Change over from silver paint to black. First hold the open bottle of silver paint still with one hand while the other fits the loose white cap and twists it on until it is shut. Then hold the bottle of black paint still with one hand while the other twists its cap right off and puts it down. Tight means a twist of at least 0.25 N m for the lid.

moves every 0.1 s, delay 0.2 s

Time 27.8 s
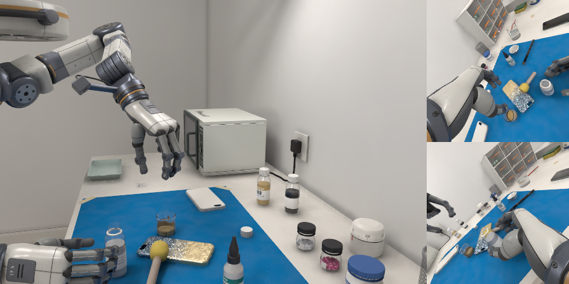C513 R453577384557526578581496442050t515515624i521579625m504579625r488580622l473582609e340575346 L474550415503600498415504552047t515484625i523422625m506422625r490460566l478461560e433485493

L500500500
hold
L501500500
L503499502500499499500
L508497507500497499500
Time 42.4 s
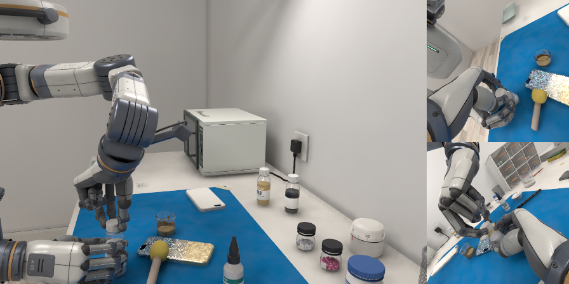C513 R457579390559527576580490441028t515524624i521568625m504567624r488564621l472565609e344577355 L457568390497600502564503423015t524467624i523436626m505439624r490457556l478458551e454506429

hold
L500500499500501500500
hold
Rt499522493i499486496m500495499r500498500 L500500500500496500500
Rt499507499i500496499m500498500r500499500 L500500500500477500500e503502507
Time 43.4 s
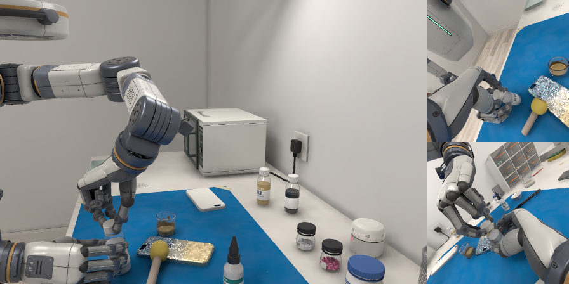C513 R457579390559527577581490442036t514521624i521573625m504572624r488566621l472568609e343577355 L458568391497600502587504451013t500467622i523445623m508434626r490457556l478458551e455507433

R495496495502500502500i500509499m501512500r500510500l500509500e496500499 L500497500499459500500t515474491
R494495491i500499500m501504500r500505500l500505500e494499499 L500498501499458500500t516473491i499504499m497521490
R494495490502500501500t501501500m500497500l500502500e494499495 L500498501500458500500
R494496491502499502500m500494500 L500499500500457501500t515472490i498507497
R495497493 L500499500499457501500e494495544
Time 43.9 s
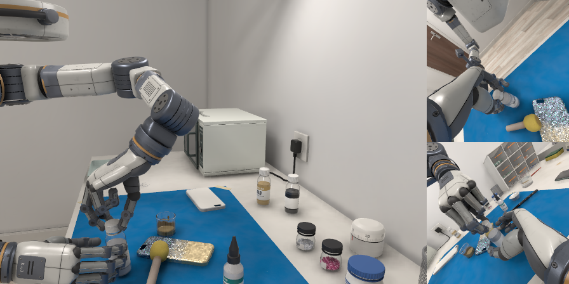C513 R454577386558526577581493442054t514514624i521581625m504584625r488580621l472582610e341577354 L458567391497600500598503522015t505468623i524442624m506434626r490457556l478458551e457506451

R497498495501500501500i500499500 L500497500499459500500
L500493500500468500500
L502488501500477501500t505469487i498511495m500518491
L507479505500481500500t504473490i498510497m500516493
L512472510500482500500t503478493i499507498m500513494e490487521
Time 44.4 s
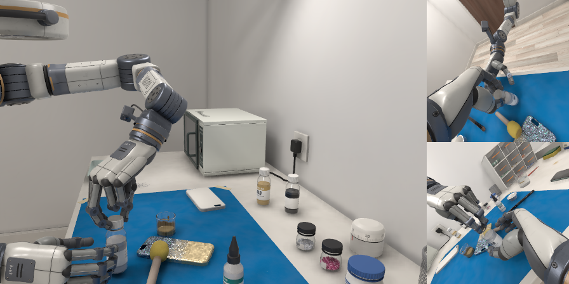C513 R453576384557526578581496442050t515514624i521579625m504579625r488580621l472582609e339576351 L458564391498600497564503577017t513470624i523440624m506436625r490457556l478458551e453504469

R500499500 L519466514499482500500e489485520
L524466517500482501500t503475491i498509497m500515494e489490519
L529473521500481500500t503471489i498511496m500516493e490495518
L532482523500482500500t504468487i498512495m499517492e491499516
L537490526500482500500t504469487e493500512
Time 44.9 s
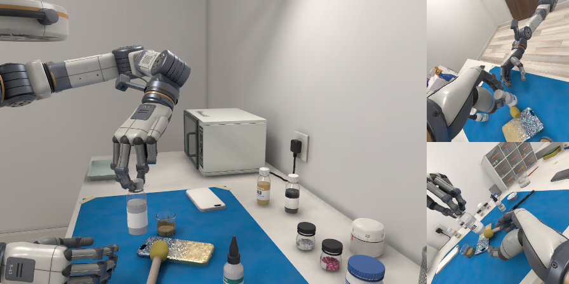C513 R453576384557526578581496442050t515514624i521579625m504579625r488580621l472582609e340577351 L469548399499600496534504594017t514470624i523440625m507436625r490457556l478458551e448498480

L539497527500481500500e495501509
L540500527500481500500m500518491
L539500528500482500500
L539500528501482500500
L539500528501481500500
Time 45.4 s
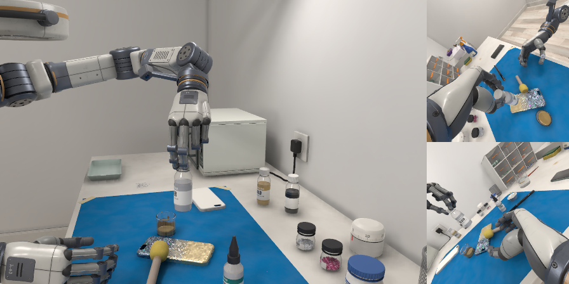C513 R453576384557526578581496442050t515514624i521579625m504579625r488580621l472582609e340577351 L490546413500600496499504600017t514470624i524440624m507436625r490457556l478458551e445499485

L540500527500481500500
L540500528500482500500t505469488e503498494
L539500527500482499500e506496491
L540501527500481499500
L536506525501482500500
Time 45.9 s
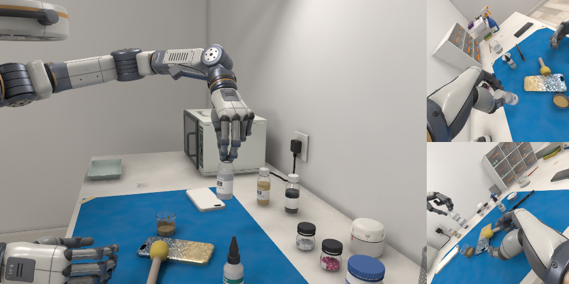C513 R453576384557526578581496442050t515514624i521579625m504579625r488580621l472582609e340577351 L512546428501600496465504594017t514470624i524440624m508436625r490457556l478458551e446499482

L533513523501482500500t505468487
L527521518500481499500
L523529516500481499500
L520532514500481500500
L518531512500481500500
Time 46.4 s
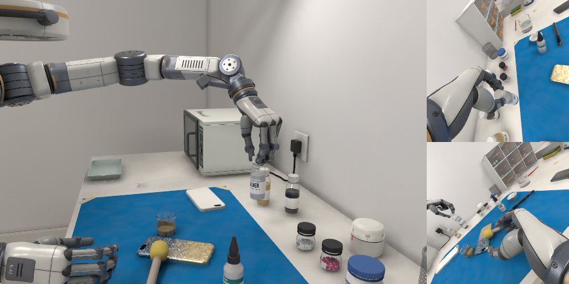C513 R453576384557526578581496442050t515514624i521579625m504579625r488580621l472582609e340577351 L528553438502600497438504578017t515470624i524440624m508436625r490457556l478458551e449502478

L514527509501481500500
L509521506501484499500
L504513502500491499500
L501507501500496500500
L500503500t506468487
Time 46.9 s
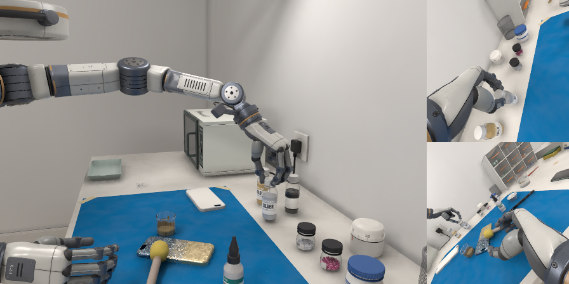C513 R453576384557526578581496442050t515514624i521579625m504579625r488580621l472582609e340577351 L535568443503600498416504554017t515470624i524440624m508436624r490457556l478458551e451507475

hold
hold
Lt503477492i498508497m498512495
Lt500493498i499503499m499504499
Lt499501500i500499500m500499500
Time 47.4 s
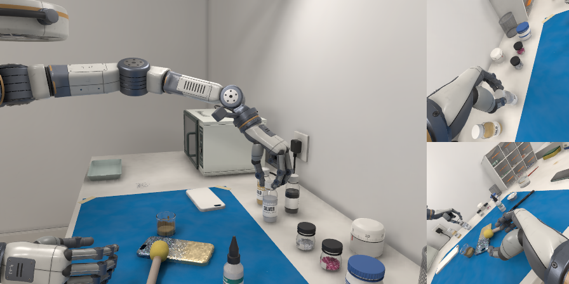C513 R453576384557526578581496442050t515514624i521579625m504579625r488580621l472582609e340577351 L535568443503600498415503553017t517470625i524440624m508437624r490457556l478458551e451507475

L500502500t499504500i500497500m501497500
Lt499506500i500495500m501494500
L500501500t499515499i501484500m500484500r500501502l500501501
Lt499512500i500485501r500502506l501502505
Lt499507500i499490501m499493501r500502504l500502504
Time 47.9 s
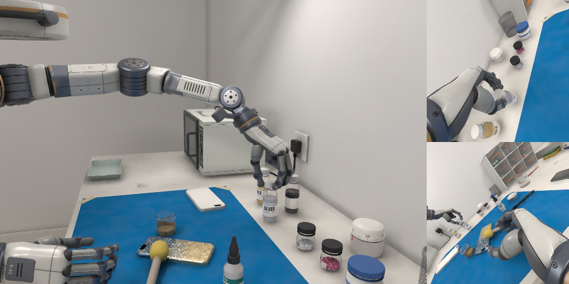C513 R453576384557526578581496442050t515514624i521579625m504579625r488580621l472582609e340577351 L535569443503600498415503553027t516476625i524435625m508432625r490457556l478458551e451508475

Lr500502507l501501506
Lt500499500
Lm499501500r500501505l501500504
Lt500499500
hold
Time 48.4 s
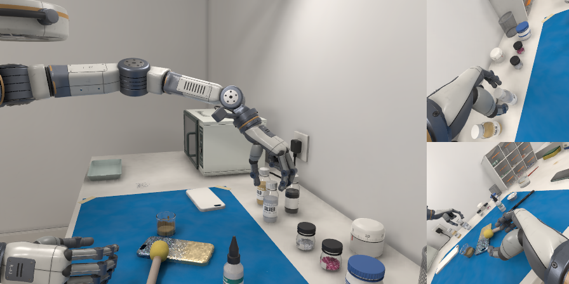C513 R453576384557526578581496442050t515514624i521579625m504579625r488580621l472582609e340577351 L535569443503600498415503553048t515485625i524422626m507422626r490460564l479461558e451508475

L500497500
L500492500500499500500
L501487502499493499500
L504484504498487497500
L510484509498484496500e497494506
L516487515499483497500e501502499
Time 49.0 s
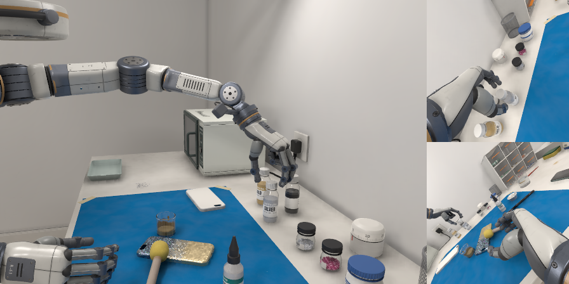C513 R453576384557526578581496442050t515514624i521579625m504579625r488580621l472582609e340577351 L536566444503600498413504549047t515484625i524422626m506422625r490460566l479461560e450506476

L521493520499483497500e505503491
L523498521499484496500
L522501519500484496500
L519503516500484497500
L513503511500484496500
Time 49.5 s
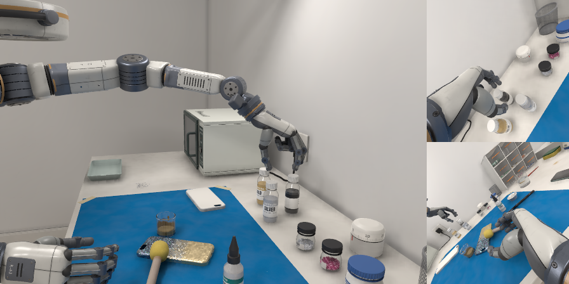C513 R453576384557526578581496442050t515514624i521579625m504579625r488580621l472582609e339577351 L546560453512599498402512517047t515484625i524422626m506422625r490460566l479461560e452506473

L508502507500485496500
hold
L502500500500497499500
hold
hold
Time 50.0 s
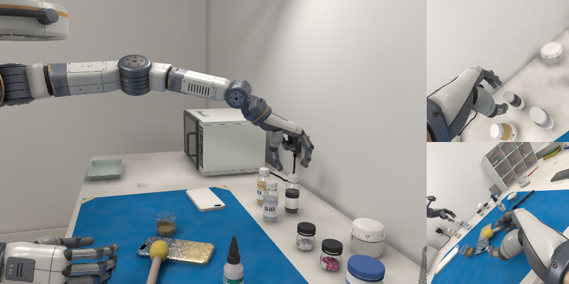C513 R453576384557526578581496442050t515514624i521579625m504579625r488580621l472582609e340577351 L552561457517599501402517495047t515484625i524422626m506422625r490460566l479461560e454506469

L500503496t500495500i500506500m500505500
L501508492e501508497
L501513494t500495500i500506500m500505500e503512496
L500516499t500496500i500506500m500505500
L500512500t500496500i500506500m500505500
